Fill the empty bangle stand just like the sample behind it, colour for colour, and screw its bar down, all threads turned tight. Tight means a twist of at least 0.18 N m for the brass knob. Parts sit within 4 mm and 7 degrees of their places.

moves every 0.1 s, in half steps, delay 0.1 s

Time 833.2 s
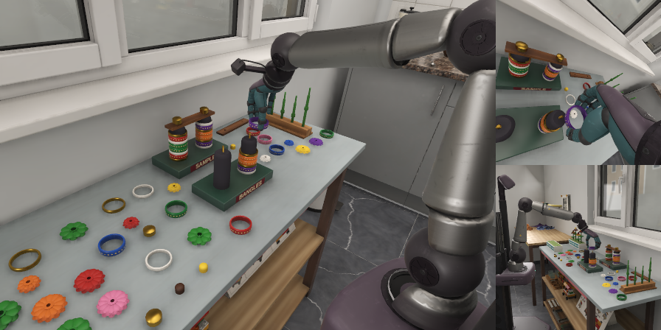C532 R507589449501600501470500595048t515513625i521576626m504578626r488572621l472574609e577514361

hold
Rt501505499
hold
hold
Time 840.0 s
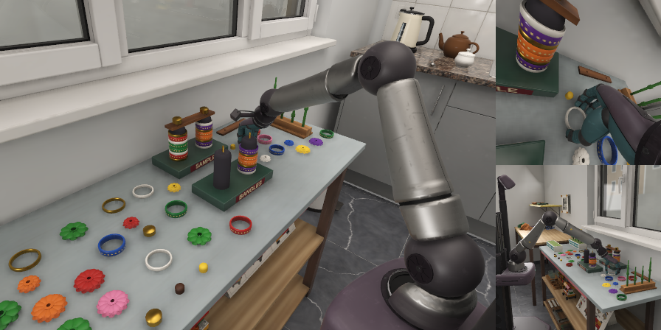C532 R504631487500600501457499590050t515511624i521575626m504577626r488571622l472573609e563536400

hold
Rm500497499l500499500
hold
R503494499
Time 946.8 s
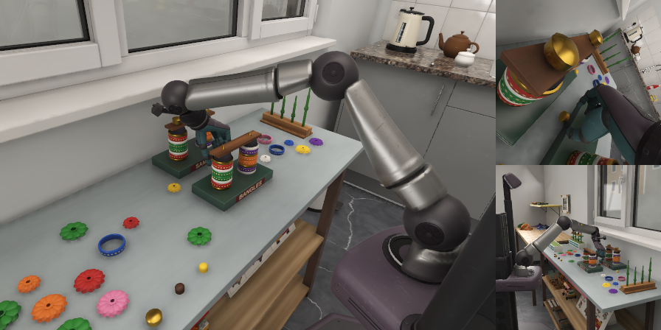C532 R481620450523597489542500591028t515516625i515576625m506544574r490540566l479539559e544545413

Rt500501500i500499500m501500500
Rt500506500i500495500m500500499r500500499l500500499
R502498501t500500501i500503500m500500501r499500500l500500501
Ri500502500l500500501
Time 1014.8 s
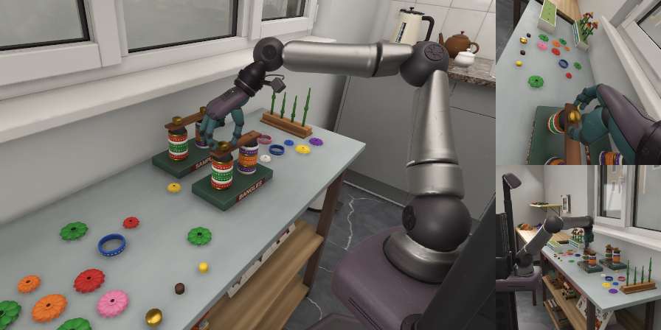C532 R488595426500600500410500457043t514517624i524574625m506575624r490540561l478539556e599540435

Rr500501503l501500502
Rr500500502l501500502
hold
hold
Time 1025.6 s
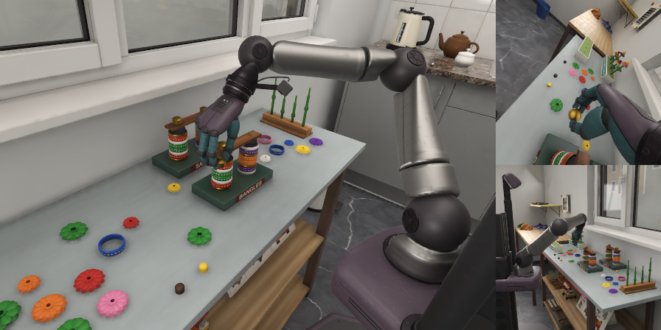C532 R488591403499600501438500422021t515529624i524566625m507564625r490542556l478542551e590545438

R542472628501478498500e511542531
R541484630501478498500
R541496630501478498500
R540508627501480498500
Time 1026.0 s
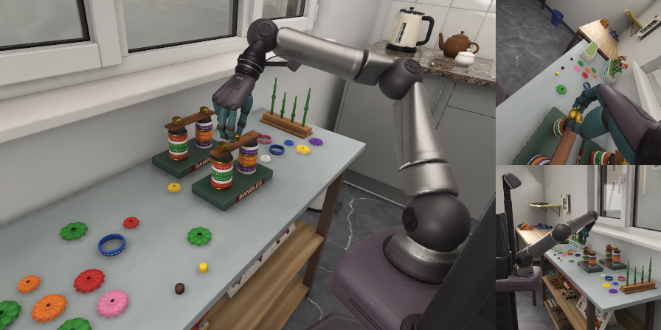C532 R496586425499600501448500414021t515529624i524566625m507564625r490542556l478542551e593552444

R537516618501482498500
R528518594501486498500
R520516566501488498500
R511508535
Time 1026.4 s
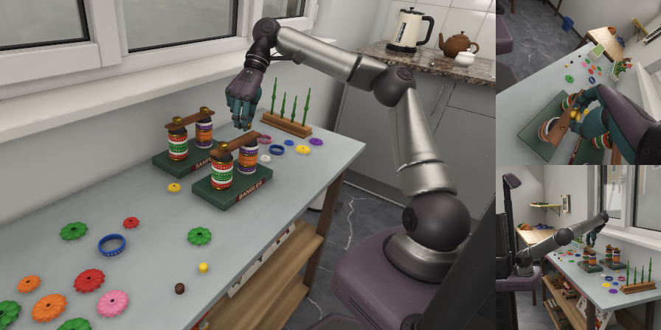C532 R501589444499600500457500410021t515529624i524566625m507564625r490542556l478542551e593558447

hold
hold
R501500498
hold
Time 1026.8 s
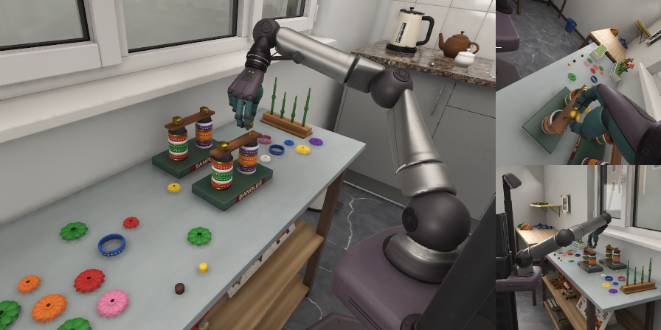C532 R502589448500600500460500409021t515529624i524566625m507564625r490542556l478542551e592559448

hold
hold
hold
R501500496
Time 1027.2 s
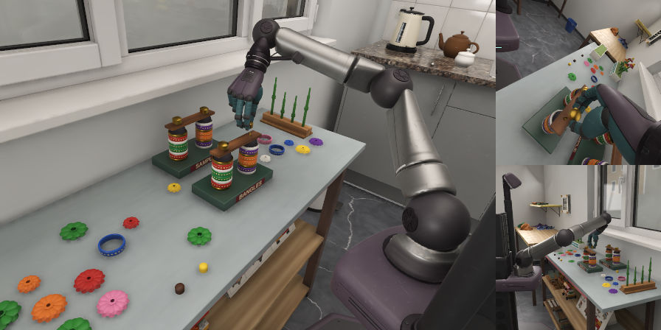C532 R502590448500600501459500409021t515529624i524566625m507564625r490542556l478542551e591559448

hold
hold
hold
R506504502
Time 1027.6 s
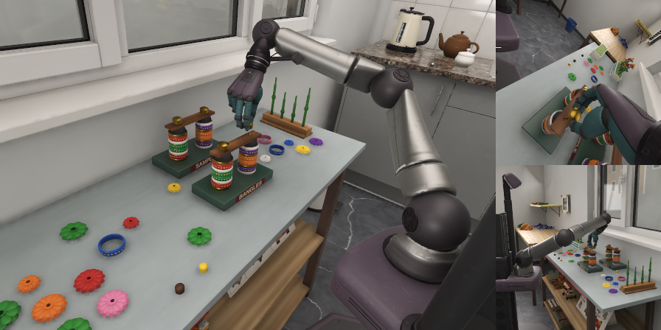C532 R502590447500600501459500409021t515529624i524566625m507564625r490542556l478542551e591559448

R509508505
R513512506
R515512507
R511508504
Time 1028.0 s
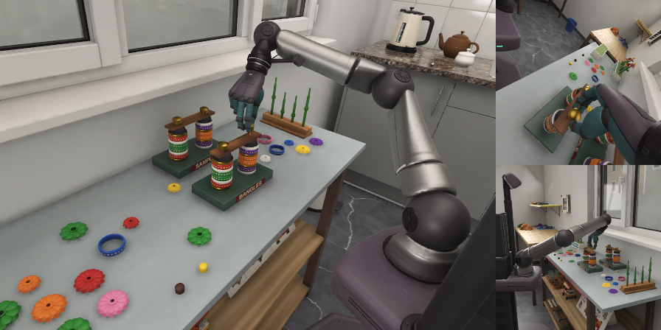C532 R503591448500600500460500409021t515529624i524566625m507564625r490542556l478542551e593560448

hold
R503500499
hold
hold
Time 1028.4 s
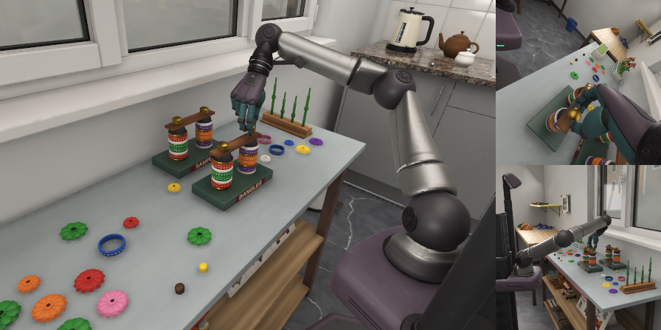C532 R504592449500600501459500409021t515529624i524566625m507564625r490542556l478542551e594560448

R503502499
R503506499
R503508499
R501510498
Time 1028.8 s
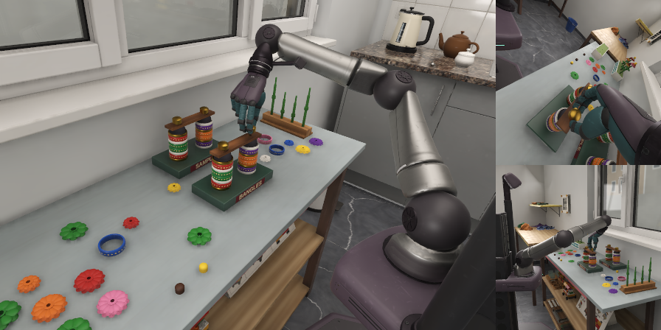C532 R505593449500600501460500409021t515529624i524566625m507564625r490542556l478542551e594560449

R501510498e500512506
R501510498
Rr500501500
Ri499495499
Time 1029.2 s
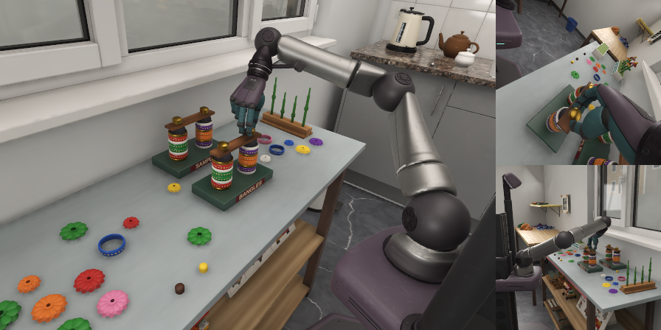C532 R504595448500600500459500409020t515530624i524566625m507564625r490542556l478542551e594562449

hold
hold
R503500499500546500500t501511497i499494499m499495498l501500501
R503500499500592500500t502516495i499491498m499493497
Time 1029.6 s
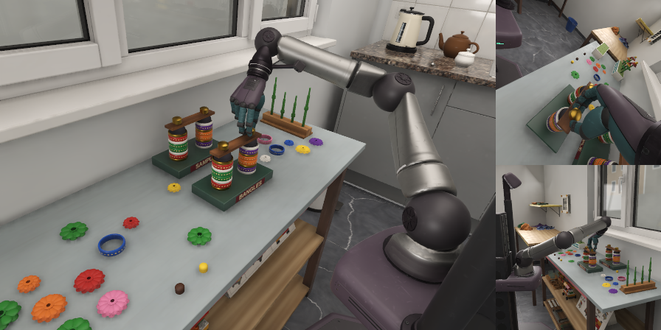C532 R504595448500600500459500409020t515530624i524566625m507564625r490543556l478542551e594562449

R504498499499626502500e620424449
R503500499499636502500t502516495i499491497m500493497
R503500499499638502500t503516495
R501500498501634503500m500493498l500500499
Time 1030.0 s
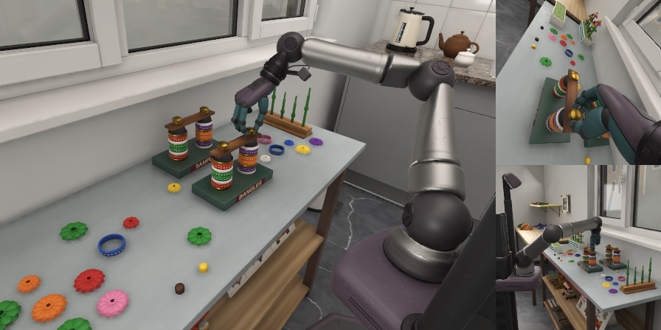C532 R505595448501600500409501458019t514530624i524565625m506563624r490543556l478542551e611551442

R499500496501608503500e510380368
R500498494501584503500
R497500495499584502500
R497502495500598500500
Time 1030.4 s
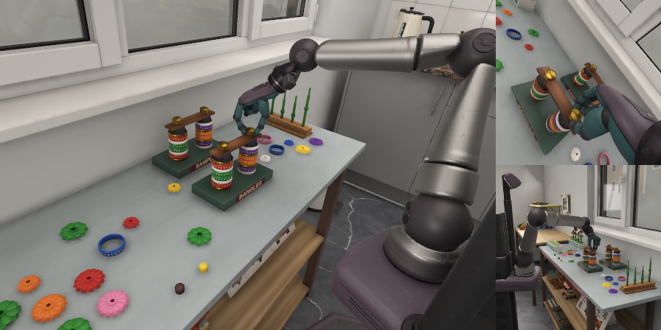C532 R505595448500600500402500520018t514530624i524564624m506562624r490543556l478542551e615529420

R497502495500610500500
R497500495502612501500e409446362
R499498496501612503500
R499498497501612503500t506518495i499493499m500495498
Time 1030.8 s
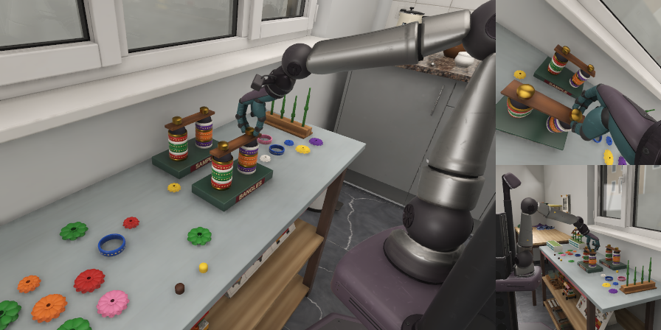C532 R505595448501600499433501575018t513529624i524563624m506562624r490543556l478542551e601515394

R497498497502614501500
R496498499503620499500
R496498499503626499500e413530570
R496498499503630499500
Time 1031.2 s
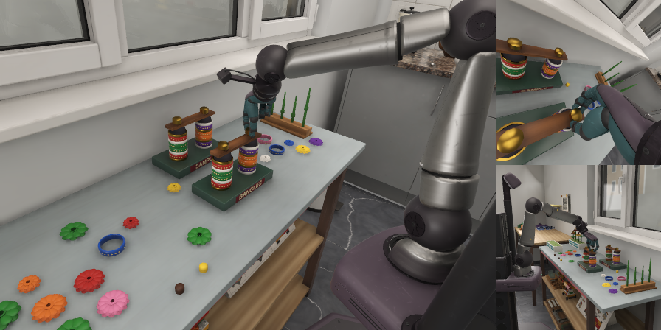C532 R505595448499600499496501600019t513529624i524564625m506563624r490543556l478542551e591515392

R496500499503632499500
R496500499501630498500
R496500499501620498500e401556556
R497500501499590497500t507518495m500494498
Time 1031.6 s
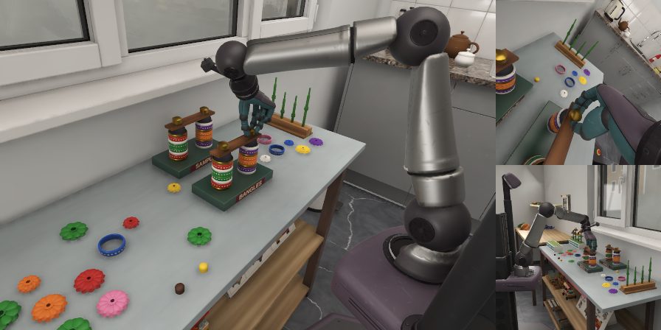C532 R505595448499600501567500574019t513530624i524564625m506563624r490543556l478542551e574522403

R497500501499558497500
hold
Ri498491497m500493497
hold
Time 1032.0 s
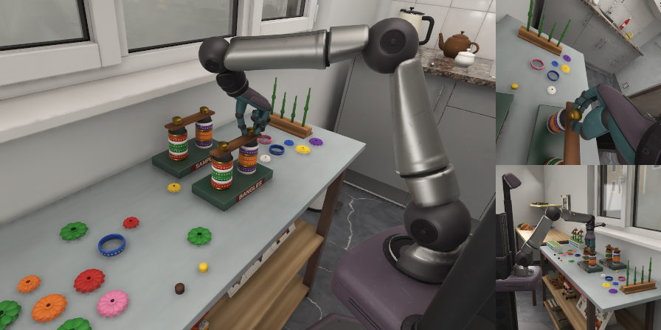C532 R505595447500600501588500548019t513530624i524564625m506563625r490543556l478542551e565528409

hold
Rt505511497i499494498m500495498
Rt501503500i500499500m500499500
Rt500499500i500501500m500502500
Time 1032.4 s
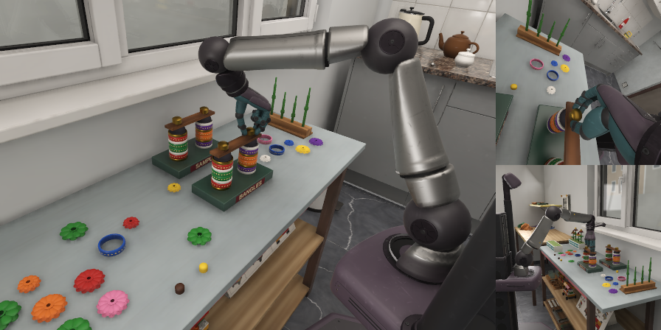C532 R505595447500600501588500547019t514530624i523565625m506563625r490543556l478542551e565528409

Rt500497500i500504500m500504500
R500500500t501494500i500507500m500507500r500500501l500500501
Rt502493500m500508500r500499502l500499503
Rm500505500r500498506l501497504
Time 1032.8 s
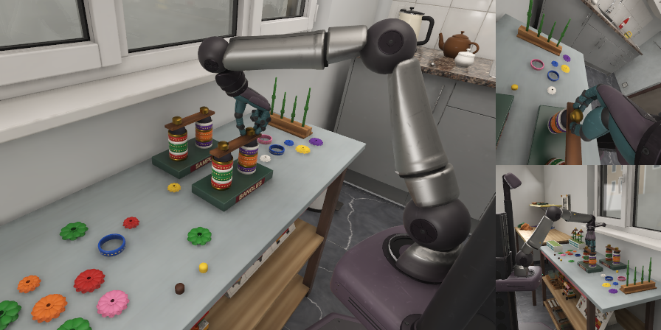C532 R504595448500600501588500547029t513525624i523570625m506569625r490543557l478542551e565528409

R503498497500500500500r500499504l500499504
R503498499500488500500t501500500l500499502
R503498499500450500500r500498503l500500502
R503498499500410500500r500498504
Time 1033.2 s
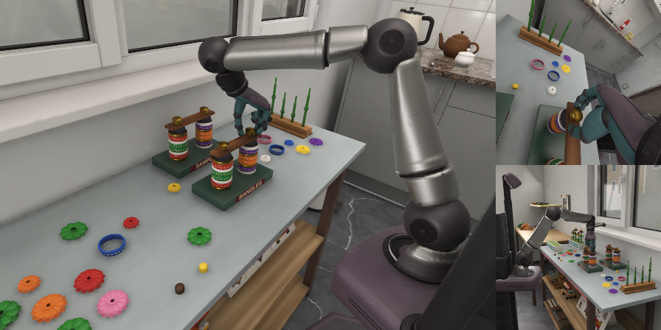C532 R504595448500600501586500551036t515521624i523572625m506573625r490541561l478540555e565528409

R503498499500384500500l501500502e588450458
R503498499500376500500r500500502
R503498499500374500500r500501501l501500502
R503498499502372501500r500501501
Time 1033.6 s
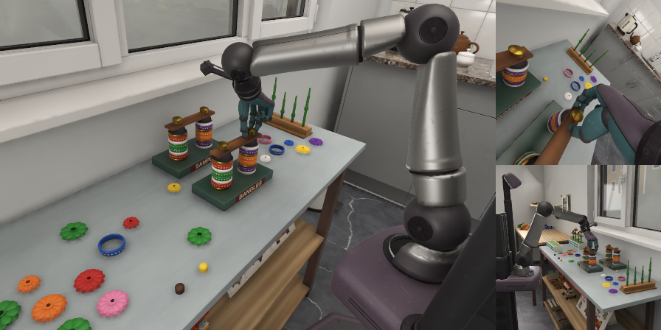C532 R504595448500600500537500593036t515522624i523572625m506573625r490539565l479539557e578520402

R503498497502372501500l500500502
R504498499502374501500e578478444
R503498499500382500500
R502498501499388502500
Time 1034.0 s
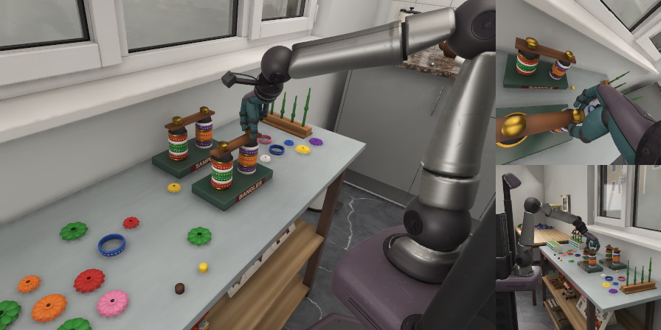C532 R504596447501600500462501593036t515522624i523572625m506573625r490540566l478539559e593514391

R501498503499390502500e570518557
R501496503501388504500
R503492505501384504500e602580669
R503490503499378504500
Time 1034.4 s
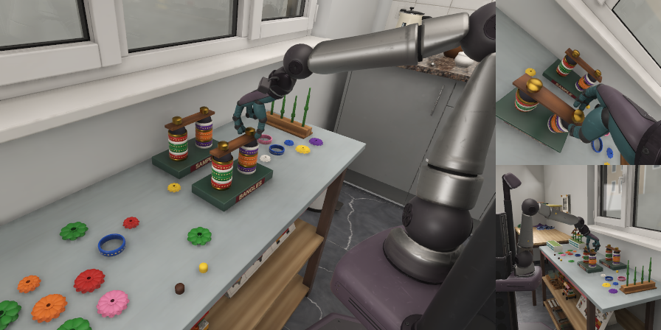C532 R504596447502600501413501550036t515522624i523572625m506573625r490540566l478539559e604517398

R503492503499374504500
R503496503497372501500
R502498501497372501500
R502500501498372499500
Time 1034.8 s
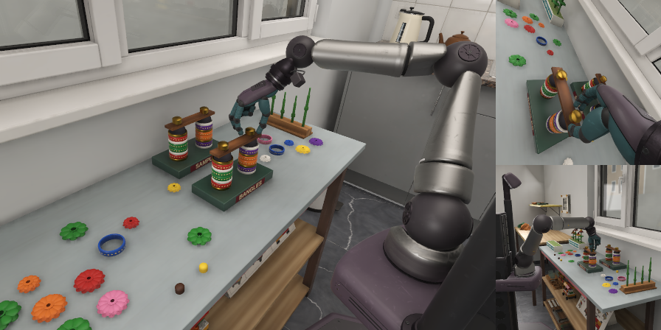C532 R504595448500600501403501478036t515522624i523572625m506573625r490540566l478539559e616538430

R501502498500372500500
R501502498500372500500t500501500i500499500e384588563
R501502498498386499500t500502500
R501500498499410497500t501508498i500496499m500497499r500500498l501500499
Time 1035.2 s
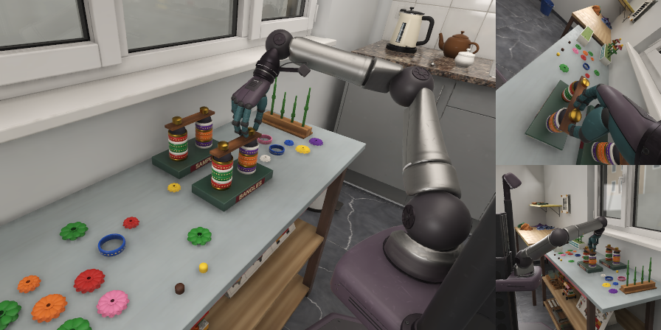C532 R504595448499600501445500417035t515522624i523572625m506573625r490540566l478539559e603557447

R503498499499442497500t500509500i500490500m500489500r501500500l501500500
R503494497501472498500t500503500i500499500m500499500r500500499
R503494499501498498500t500507499i500498500m500499500r500500498l500500499
R501496498501518498500t501513496i499497498m500499498r500500497l500500497
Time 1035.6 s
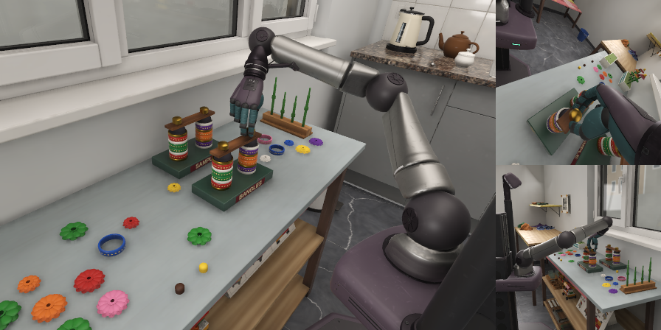C532 R504595448499600500475500403025t515527624i523567625m506567625r490540565l479539559e590562449

R501498498500548500500t501515495i499495498m500496498r500500497e549486497
R501496496500582500500t501517495i499492498m500493498r500500497l501500497
R502496494499610502500t502515496r500500497
R502496494499624502500r500500497l500501498e615424446
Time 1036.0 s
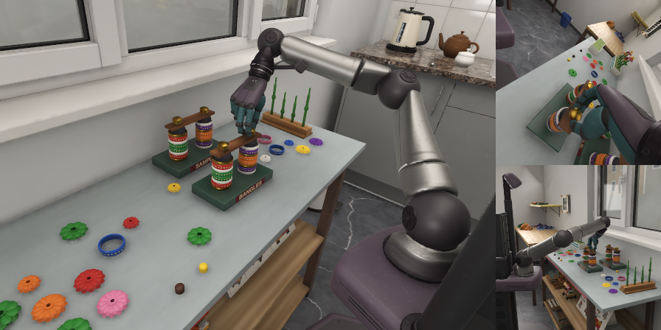C532 R505595448501600501446501416020t514530623i523566624m506565623r490540561l479539556e597559448

R501496496499628502500r500500497l500500498
R499496496499628502500t504516495l500500498
R499496496501628503500r500501498l500501498
R499496496501628503500l500501498
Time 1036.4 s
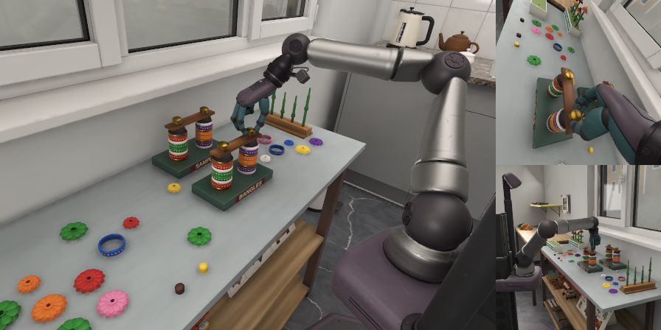C532 R505595448501600500403501475020t514529624i523565625m506565623r491540558l479540553e614544436

R497498495501628503500e458362311
R497500497501628503500r499501499l500501499
R497496497501602504500
R499494497501560504500
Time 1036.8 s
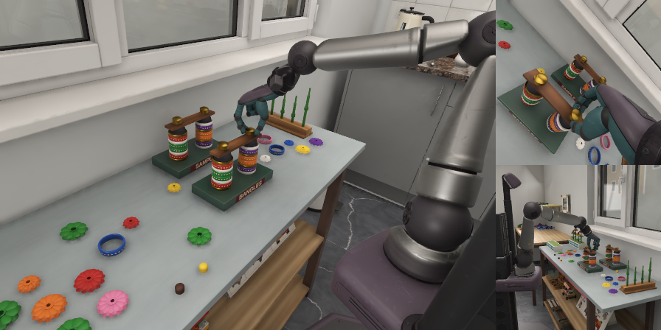C532 R505595448502600500412501548020t513529624i523564624m506564623r490541557l478541551e609521407

Rt506517495r500501499
R498496499
R498496499502502501500
hold
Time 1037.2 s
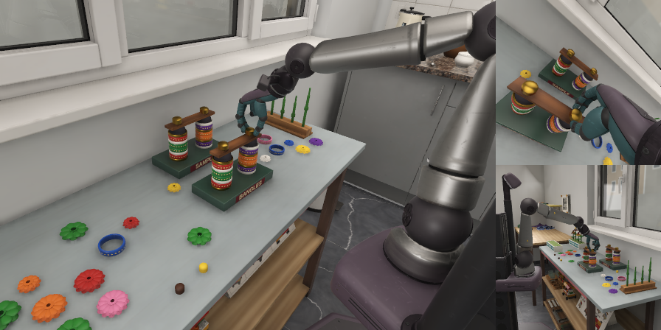C532 R505595448500600500422500562020t514529624i523565625m506564624r490542556l478542551e603516395

hold
R497498497500536500500
R497496497500570500500
R497496497502598501500
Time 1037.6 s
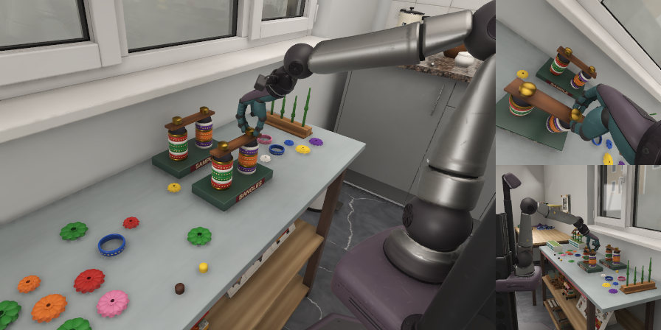C532 R505595448501600500428501570020t515529624i523565625m506564623r490542556l478542551e602515393

R496496499501610503500e448502506
R498496499503616503500
R497496501504622501500
R497496501504626501500
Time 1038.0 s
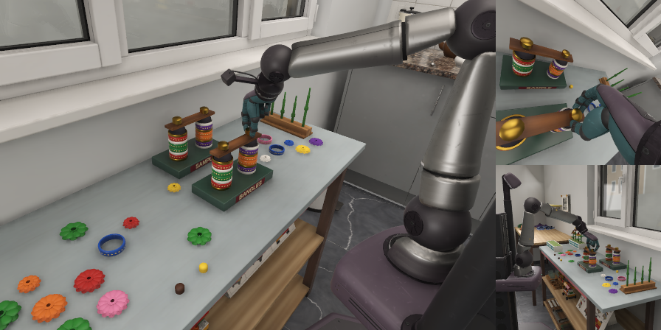C532 R505595447500600499484501599020t514530623i523565625m506565624r490542556l478542551e592515391

R497496501502628501500
R499496502502628501500e398548567
R499496502503628499500t506516495m499495498r500501499
R499496502501614498500t503509498i500496499m500497499r500501500
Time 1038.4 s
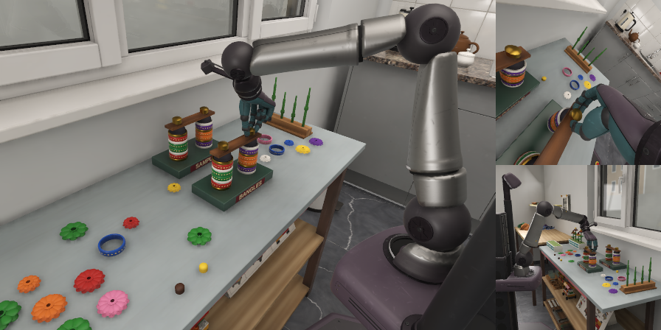C532 R504595447499600500556501583020t514530623i523565625m506565624r490542556l478542551e577520401

R499496502501582498500t500501500i500499500m500499500r500499500
R502496501501550498500t500498500i500502500m501502500r500499500
Rt500496500i500504500m500503500
Rt500496500i500505500m500504500
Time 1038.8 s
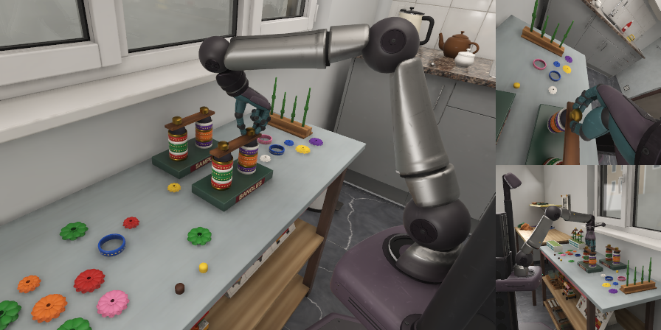C532 R504595448500600500587500549024t514528624i523567625m506567624r490542556l478542551e565527408

Ri500503500m500503500
Rt501496500r500499502l500498502
Ri500501500r500499506l501497503
Rm500501501r500499505l500498505
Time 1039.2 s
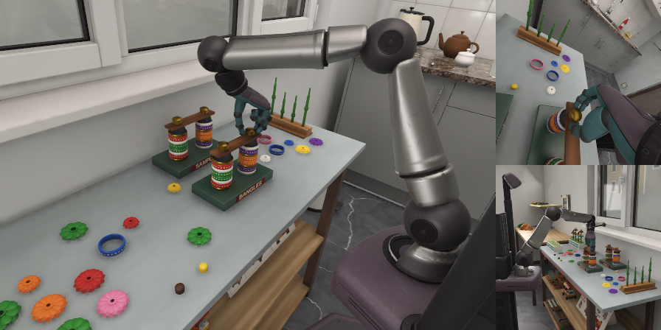C532 R504595448500600500588500548031t514524624i523570625m506571624r490541557l478541552e565528408

Rt500498501
R504498501i500501501m500501501r500500502l500500503
Ri500501500m500501500r500500502
Rl501500502
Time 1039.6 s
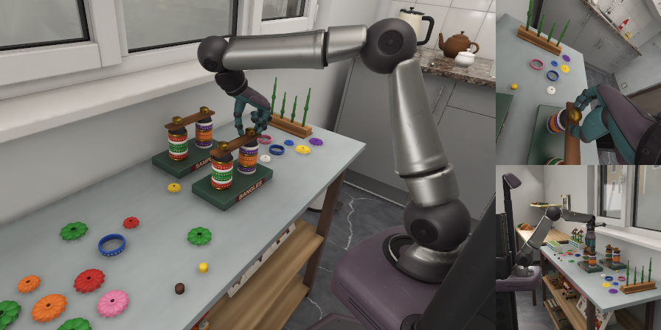C532 R504595448500600500588500548035t515521625i524572626m506572625r490541562l478539557e565528408

Rr500500502
Rr500500502l500500502
Rr500500502
Rl500500501
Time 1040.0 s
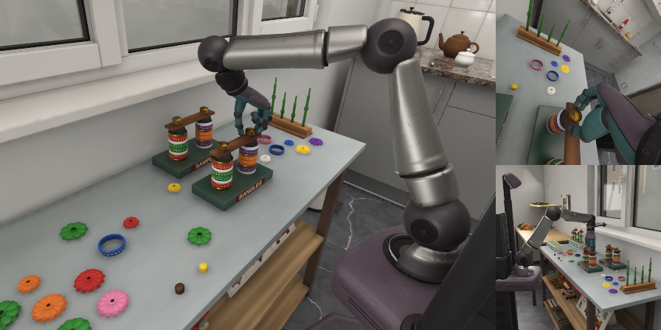C532 R504595448500600500588500548036t514521625i524572625m506572625r490541565l479539559e565528408

R502498501499496502500
R502498501499462502500
R502498501500422500500e557466475
R505498497502390501500
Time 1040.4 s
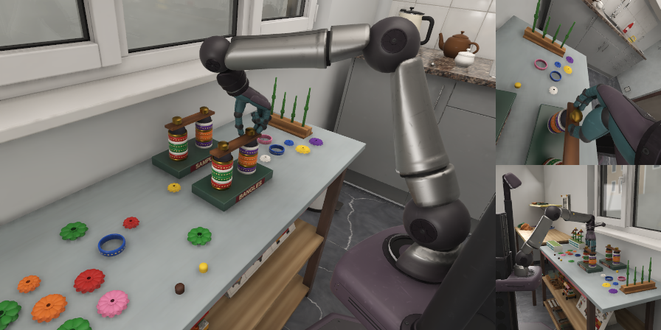C532 R504595448500600500582500557036t514521625i524572625m506572625r490541565l478539559e566527408

R503498497502376501500
R503498497502374501500e601454443
R503498499500372500500
R503498499500374500500
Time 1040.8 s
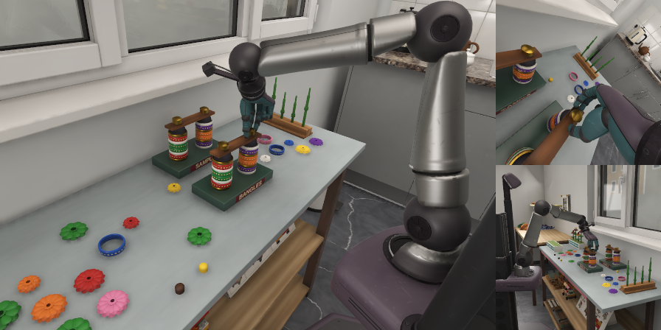C532 R504595448500600500524500597036t515521625i524572625m506572625r490541565l479539559e581519400

R503498499502376501500
R503496499502384501500
R503498499501390503500e556494485
R502498501499394502500
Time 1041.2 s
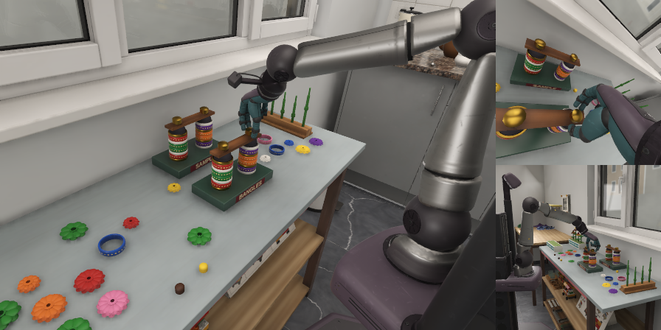C532 R505595447501600500453501588036t515521625i524572625m506572625r490541565l479539559e594514389

R501498503499392502500e575526586
R501494503499388504500
R501492503499382504500
R503492503499376504500
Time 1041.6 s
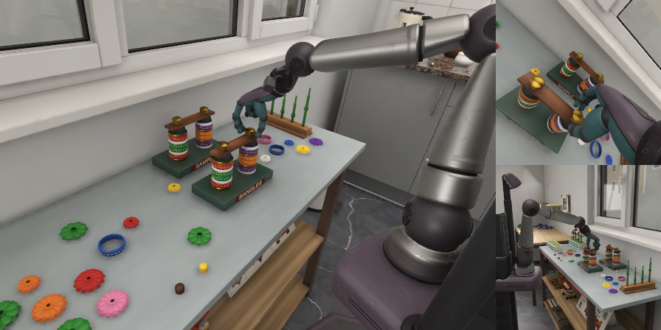C532 R504595447502600500409501542036t515521625i524572625m506572625r490541565l479539559e606517400

R503494503499374504500
R503496503499372502500
R502498501497372501500e456638637
R501500498498372499500
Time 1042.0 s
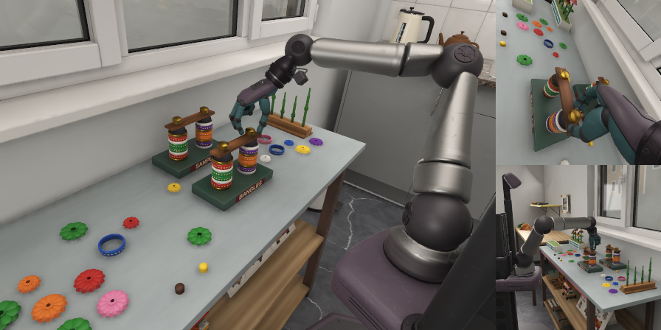C532 R505594448500600501405500469036t515521625i524572625m506572625r490541565l479539559e615539431

R501502498498372499500
R501502498501378498500t501502499i500499500m500499500e380580555
R501500498501396498500t501507499m500498500
R501500498499424497500t500506500i500495500m500495500
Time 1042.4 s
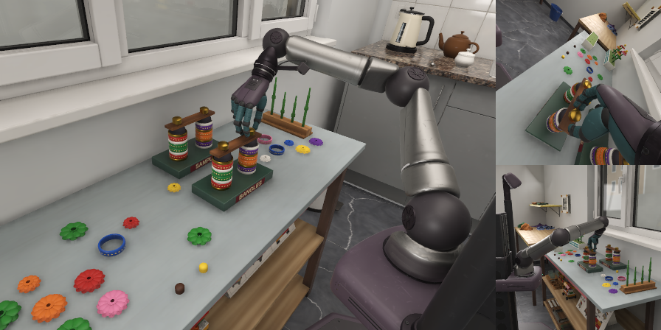C532 R504595448499600501451500413034t515522624i524572625m506572625r490541565l479539559e600557447

R503498499499458497500t500503500
R503498499501486498500t500504499i500497500m500497499l500500499
R503498499500510500500t501512497i499495499m500494498r500500497l501500497
R503498499500530500500t501518495i499492498m500492497
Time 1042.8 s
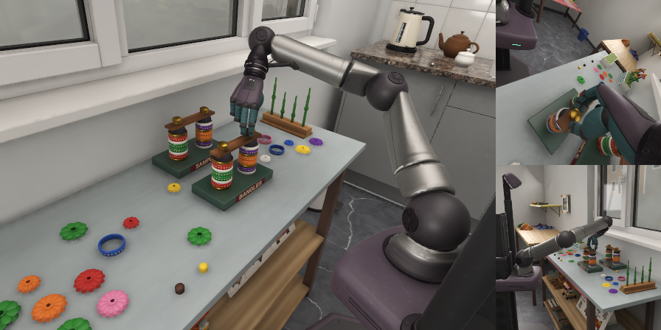C532 R504595448500600500474500403024t515528624i524567625m506567625r490541565l478539559e590561449

R503498499500566500500
R501498496500596500500t502516495m499493498r500500497l501501497e599454476
R501498496500618500500i499493498
R501498496499624502500t503516495r500500497
